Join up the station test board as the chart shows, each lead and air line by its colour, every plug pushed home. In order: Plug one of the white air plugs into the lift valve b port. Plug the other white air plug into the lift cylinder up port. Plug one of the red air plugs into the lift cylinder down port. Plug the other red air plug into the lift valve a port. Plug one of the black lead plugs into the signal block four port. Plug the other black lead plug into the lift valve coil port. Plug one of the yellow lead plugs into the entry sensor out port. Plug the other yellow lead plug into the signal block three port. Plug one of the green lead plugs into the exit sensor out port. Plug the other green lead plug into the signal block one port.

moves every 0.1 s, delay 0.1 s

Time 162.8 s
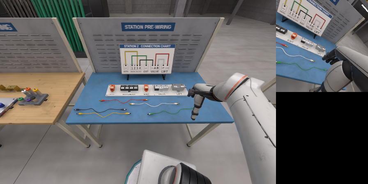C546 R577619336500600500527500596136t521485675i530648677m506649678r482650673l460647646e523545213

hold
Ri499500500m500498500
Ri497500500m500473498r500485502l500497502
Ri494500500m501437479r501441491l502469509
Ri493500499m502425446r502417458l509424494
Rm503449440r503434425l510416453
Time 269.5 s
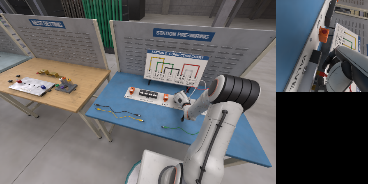C547 R608682405566541563433494574015t524541654i525592656m509562605r486558591l469557582e571559304

R478480478499500500500
R472471473r500499502l501499501
R468461470500500500500l501499501
R463462469501497503500
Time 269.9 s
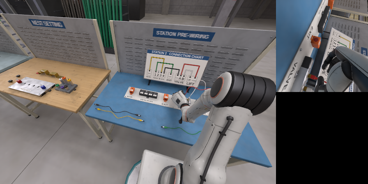C547 R598672396566541563433495574015t524541654i525592656m509562605r486557594l469556584e564550296

R458472472502492508500t500501500
R454486477503486515500
R449498481503481522500
R446505483501476526500
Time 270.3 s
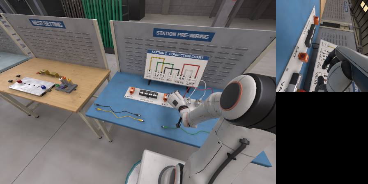C546 R578662385549547573424481563014t524541654i525592656m509562605r486557594l470556584e556541280

R445507485497472528500
R446507486493469528500
R448508487490465526500
R450508488488462521500
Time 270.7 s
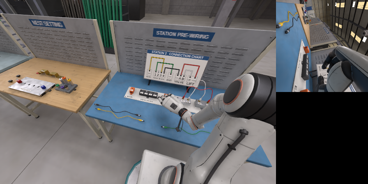C546 R551666380494561579419451532014t524542654i525592656m509562605r486557594l470556584e563544284

R454508491487460514500
R456507492487459508500
R460506494488460502500
R463504496490461496500
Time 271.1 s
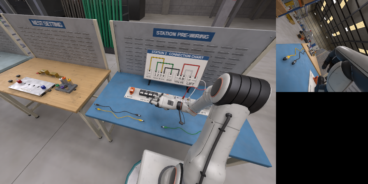C547 R528669374445568548420440495014t524542654i525592656m509562605r486557594l470556584e568554299

R462503496491460491500
R462503496492462486500
R460503496494463482500
R458502496495463479500
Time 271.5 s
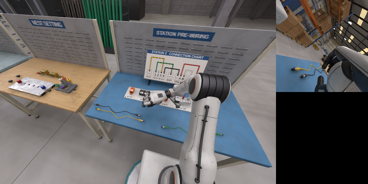C547 R512671371443582504426450456014t524542654i525592656m509562605r486557594l470556584e559563312

R458502495497464476500
R458504495499465473500
R461508494500469470500
R467516494501472467500
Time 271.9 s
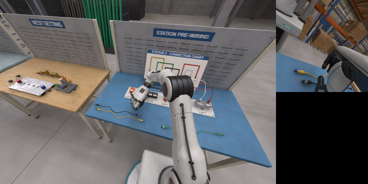C547 R496674367482596478444472422014t524542654i525592656m509562605r486557594l470556584e537571320

R477527495502474465500
R487531496503480468500
R494526497504487476500
R498515498503493487500
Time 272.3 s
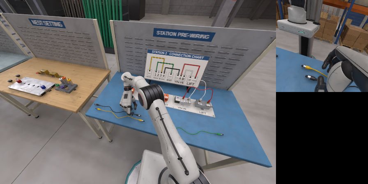C547 R490685366537591483466496406014t524542654i525592656m509562605r486557594l470556584e513586323

R500505498502497495500
hold
R501499499
hold
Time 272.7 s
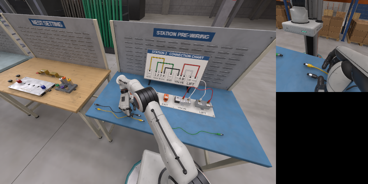C547 R490687366545588487471501404014t524542654i525592656m509562605r486557594l470556584e508591323

R504502498
R509506496499500501500
R514512495
R519518495500499501500
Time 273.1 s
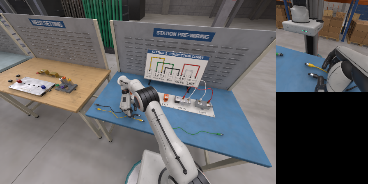C547 R493690366545588486470500404014t524542654i525592656m509562605r486557594l470556584e508590324

R517519495
R510516496
R502511498
hold
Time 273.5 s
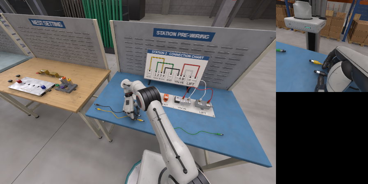C547 R498698364544589486471499404014t524542654i525592656m509562605r486557594l470556584e510591325

hold
hold
Rt499499501
Rt500503501i500496501
Rt500504501
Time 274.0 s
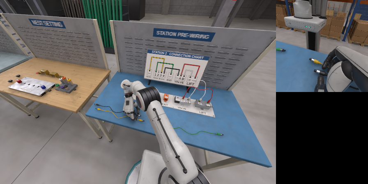C547 R498698365544589487471500404014t525542654i525592656m509562605r486557594l470556584e510591325

Ri500496500
R501502498t499503500i500495500
hold
R501501498t499502500i501496500
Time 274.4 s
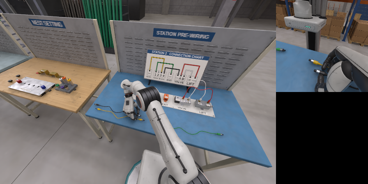C547 R498698365544589487471500404008t525546654i525587656m509562605r486557594l470556584e510591325

Rt499503500i501496500
Ri500496500
Rt499503500i500496500
Rt499503501i500496501
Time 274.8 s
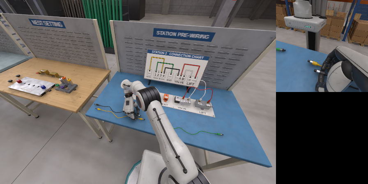C547 R498698365544589487471500404002t525548654i526582656m509562605r486557594l470556584e510591325

Rt500502499i501497498r500500499
Rt500512495i502488494m500500497r500500496l501500497
Rt502520490i504481489m500499495l501501496
Rt502522489i504479488r500500496
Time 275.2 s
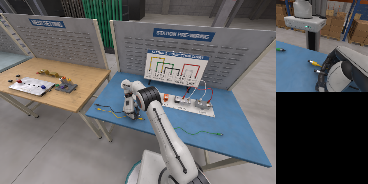C547 R498698365544589487471500404000t525550654i526580656m509562604r486557593l470556584e510591325

R500496499m500500495r500500496l501501496
R500489499m500500495r500500496
R501477499t502520490i504481489m500500496r500501496l500501497
R501463499t501516493i502485492m500500496r500501496l500501497
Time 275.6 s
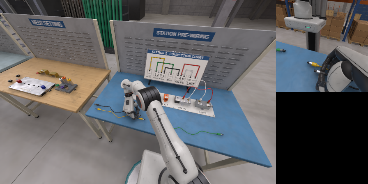C547 R498696364544589486471500404000t525551654i527579656m509562597r486557587l470557578e511590324

R510456499t501512495i502489494m500500496r500501496l500501497
R525459499499500500500t501513494i502487493m500500496r500501496l500501497
R544468499t502515493i503485492m500501496r500501497l500501497
R559478499498500499500t502518492i503483491r499502497
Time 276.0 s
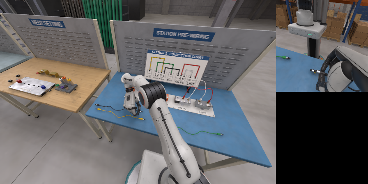C547 R503680365544589487472500404000t525551654i526579656m509562592r486558582l469558574e514579321

R567485499t503520490i504481489m500502498l500501499
R568487499t503522488i504479487r499502499
R570486499500503502500t503522488
R569486500502506507500
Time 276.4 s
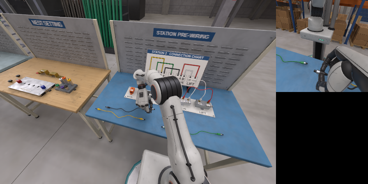C547 R529673364544589486472499404000t525551654i526579656m509564589r485560579l469560572e527570318

R558488504506511515500i504480488
R537491507509518525500
R518495509511524531500
R509498510512526533500
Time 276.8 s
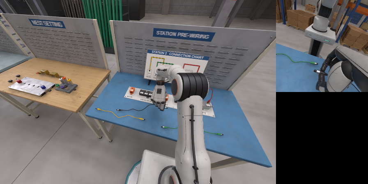C547 R551669367519597488456498410000t525551654i527579656m509564589r485561579l469560572e545562314

R505500509513526533500
R503500509514528532500
R501501509514530531500
R500502510514531530500
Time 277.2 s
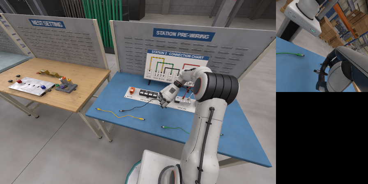C547 R551669372471595509428485432000t525551654i527579656m509564589r485561579l469560572e562559308

R498503510514533527500
R496503510513535524500
R493502510512536520500
R492501512511536515500
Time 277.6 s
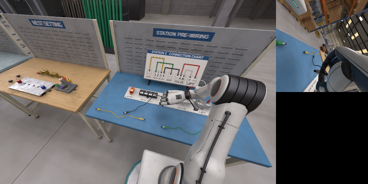C547 R549669379451574546413463466000t525551654i527579656m509564589r485561579l469560572e573558302

R490500513511534508500
R489501514510533502500
R488501515509531498500
R487500517507527493500
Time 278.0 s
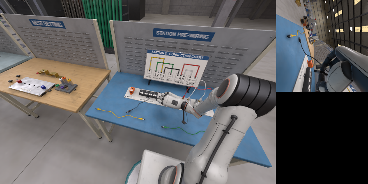C546 R547668387474558577412453506000t525551654i527579656m509564589r485561579l469560572e570553296

R487501518506524488500
R487500518505522485500
R487500519504520484500
R487500520502519484500
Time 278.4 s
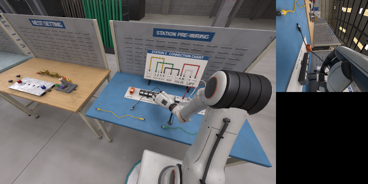C546 R544668396513552585413465535000t525551654i527579656m509564589r485561579l469560572e556548294

R487499522500518484500
R487499521498518486500
R487499522496518488500
R489502523495516491500
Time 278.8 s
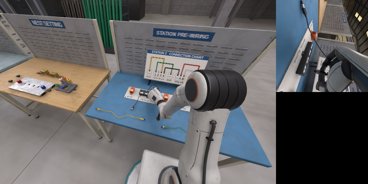C546 R542668406547545576420485558000t525551654i527579656m509564589r485561580l469560572e542547295

R494505525495513495500
R500511527496509498500
R507516527498504500500
R510518524500501500500
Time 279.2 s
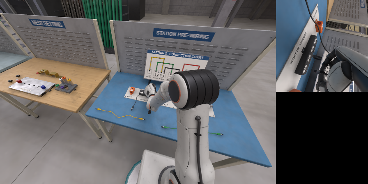C546 R542671416565545561433497574000t525551654i527579656m509564589r485561580l469560572e534551300

R509515519
R505510512
R502503505
R500500500501499501500t504521489
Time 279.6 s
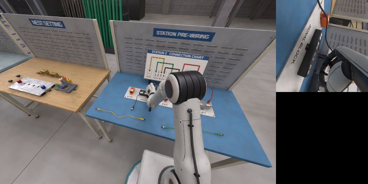C547 R545678424566545560434497575000t525551654i527579656m509564589r485561579l469560572e535558308

R499499499t503517492i502484491m500501499r500501499l500500499
Rt502513494i501488494m500501498r500502498l500501498
Rt502510496i502491496l500500499
Rm500499500
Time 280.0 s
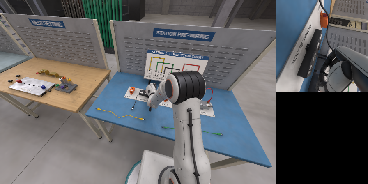C547 R545678425565545561433496574000t525551654i526579656m509565588r486562579l468560571e535558309

Rr500500501l501499501
hold
hold
Rt501511495i502489494m500500501
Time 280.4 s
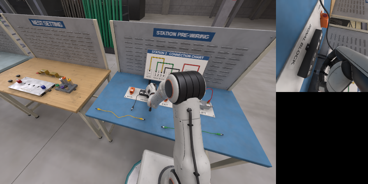C547 R545678425565545561433496574000t525551655i527579657m509564588r486562579l468560571e535558309

hold
hold
hold
R500502499
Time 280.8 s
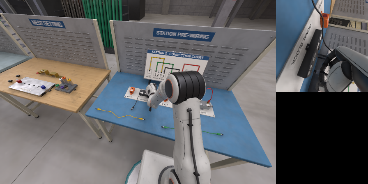C547 R545678425565545561433496574000t525551655i527579657m509564588r486562579l468560572e535558309

R500506498
R500506498
R501504499
R501501500
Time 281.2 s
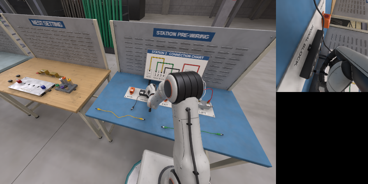C547 R545680425565545561433496574000t525551655i527579657m509564588r486562579l468560572e535559310

R502500501
R502500502r500499500
R502501502
R501501499
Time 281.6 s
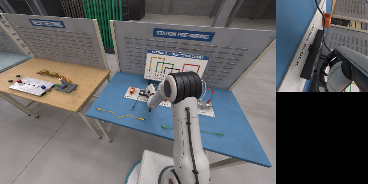C547 R545681426565545561433496574000t524551654i527579657m509564588r486562579l468560572e535560311

R500501496t502513494i501487493
Rt503516493i502485492
Rt503518492i503483491
Rt503520490i503481489
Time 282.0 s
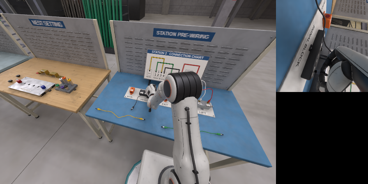C547 R545681425565545561433496574000t524551654i526579656m509564588r486561579l468560572e535560311

Rt503522488i503479487
Rt504523488i503478486
hold
hold
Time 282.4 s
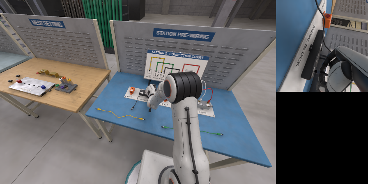C547 R545681425565545561433496574000t524552654i527579657m509564588r486561579l468560572e535560311

hold
hold
hold
R501503498502500499500
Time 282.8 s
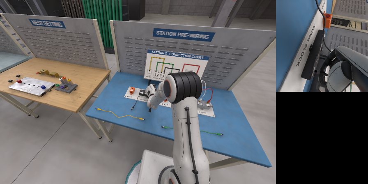C547 R545682425565545561433496574000t524552654i526579657m509564588r486561579l468560572e535560311

R500506496504500499500
R500508496503500499500
R501508496
R502510496
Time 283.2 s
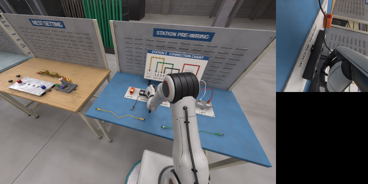C546 R545682425566542563433494574000t523552654i526579657m509564588r486561579l468560572e534562313

R502511496
hold
R502507497
hold
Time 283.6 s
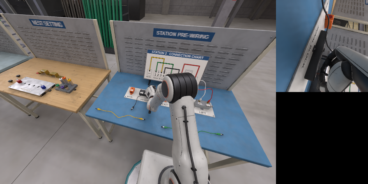C546 R545684425566542563433494574000t523552654i526579657m509564588r486561579l468559572e534563314

hold
hold
R501502499
R500498501
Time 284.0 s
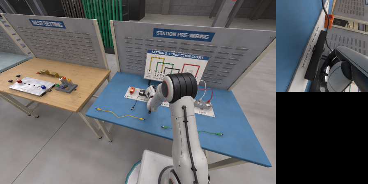C546 R545684425566542563433494574000t523552654i526579657m509564588r486561579l468559572e534563314

R500497501
hold
hold
hold
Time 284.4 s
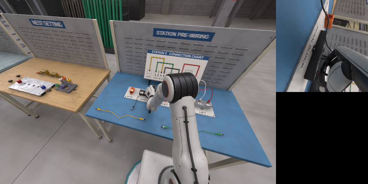C547 R545683425566542562433495574000t524552655i526579657m509564588r486561579l468560572e534562313

hold
Rt502512495i502488494
Rt499500500i500499500
R500499500t500499500i500501500
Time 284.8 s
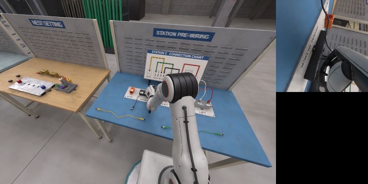C547 R545683425566542562433495574000t524551655i526579657m509564588r486561579l468559572e534563313

Rt500499500i500502500
Rt501499500i500502500
Rt501498500i500503500
Rt501492500i499509500m500498506r500498505l501498505
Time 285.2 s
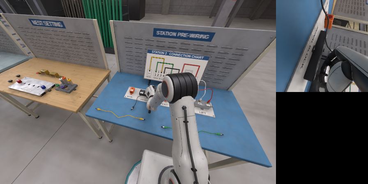C547 R545684425566542562433495574003t524549655i526581657m509564588r486561579l468559572e534563313

Rt500489500i498510499m500497510l501498504
Rt500493500m499499512r500498509l501497508
Rt500499500m499500509r500498507l501499505
Rt500502500m500501506r500500505l500500504
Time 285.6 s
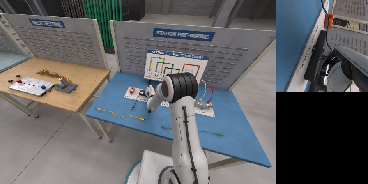C547 R545684425566542562433495574016t524539655i524592656m509561600r486558588l469556579e534563313

Rr500500503l500500502
R499497497r500500503l500500502
R495495493m500500501l501500502
R489491488r500499502l501500502
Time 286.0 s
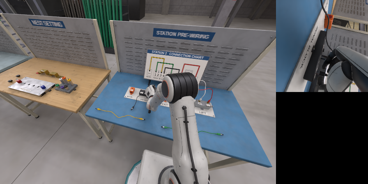C547 R544683425566542562433495574015t524541655i524592656m509562604r486558592l469556582e534562313

R483486483
R479478478l500499501
R475470474
R475465474
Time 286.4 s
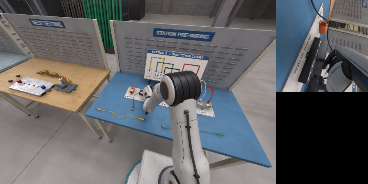C547 R536676417566542563433494574015t524541655i524592656m509562605r486557594l469556584e530557307

R477467477
R483474482
R489483488
R494490493
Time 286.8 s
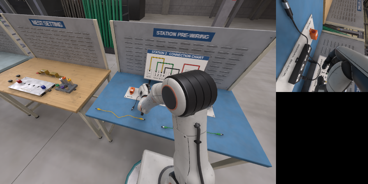C546 R527663408565542563433494574015t524541655i524592656m509562605r486557594l469555584e528547293

hold
hold
hold
hold
hold
